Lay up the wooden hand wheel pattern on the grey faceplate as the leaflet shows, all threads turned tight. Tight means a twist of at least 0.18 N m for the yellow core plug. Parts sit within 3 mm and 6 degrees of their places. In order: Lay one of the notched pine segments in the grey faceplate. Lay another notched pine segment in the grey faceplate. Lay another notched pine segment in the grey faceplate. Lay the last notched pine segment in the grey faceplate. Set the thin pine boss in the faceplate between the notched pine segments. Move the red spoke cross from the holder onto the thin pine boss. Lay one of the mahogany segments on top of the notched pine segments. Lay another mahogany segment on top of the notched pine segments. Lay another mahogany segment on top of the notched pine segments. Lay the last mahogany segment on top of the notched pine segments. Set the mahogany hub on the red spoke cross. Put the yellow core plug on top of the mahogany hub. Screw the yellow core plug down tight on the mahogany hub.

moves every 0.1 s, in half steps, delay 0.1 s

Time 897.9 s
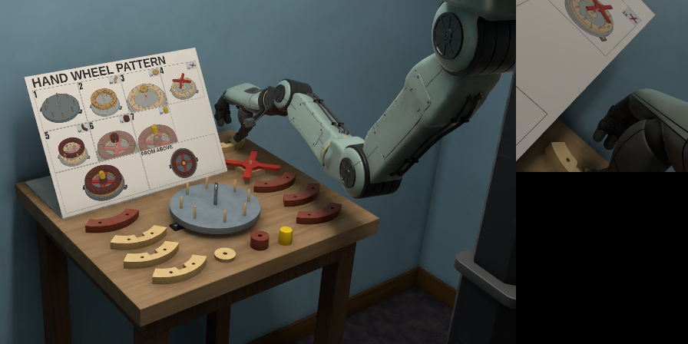C527 R497699699480590540441457568039t519527649i531585650m508585650r487548580e563664580

R496498504481498490500
R497498506472498485500
R497502508468498483500
R497508508468498483500
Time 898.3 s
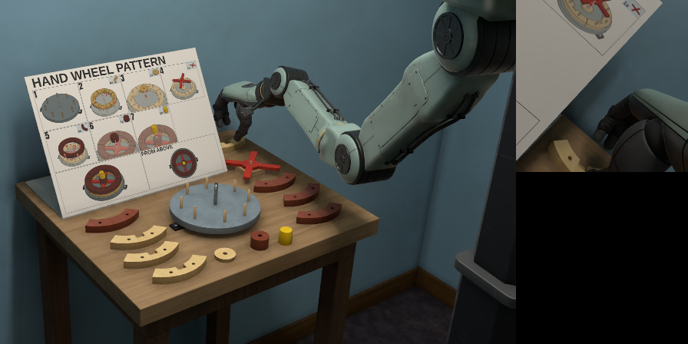C527 R497699700486595527437471572039t519527649i531585650m508585650r487548580e560658587

R497518506470498485500
R496526504475498487500
R498530502483498490500
R498530502491500495500t500502500i500499500m500499500
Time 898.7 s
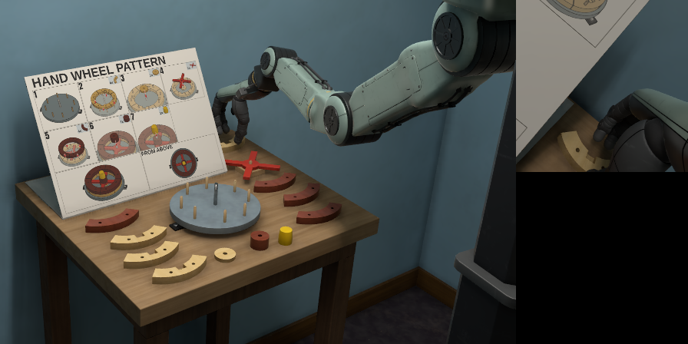C527 R496704700498600504434495575039t519527649i531585650m508585650r487548580e555644599

R500526500t500506500i500495500m500495500
R500516500500500500500
R500508500t500505500i500495500m500495500
Rt500505500i500495500m500495500
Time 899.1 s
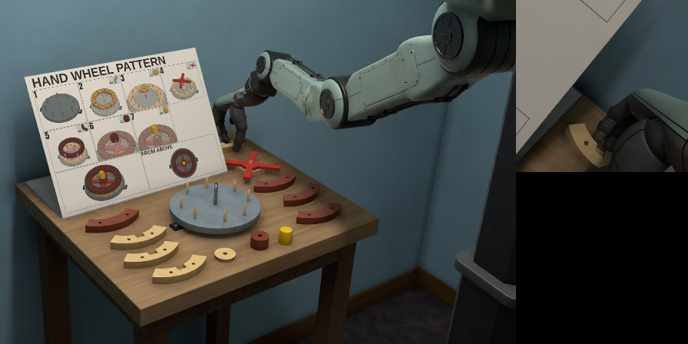C527 R496710700500600500434500575031t519532649i531581650m508581650r487548580e553639602

Rt500505500i500495500m500495500
Rt500505498i500498499m500498499
Rt501517495i499494498m500494497r500500497
Rt503528490i498488496m499489495r500500496
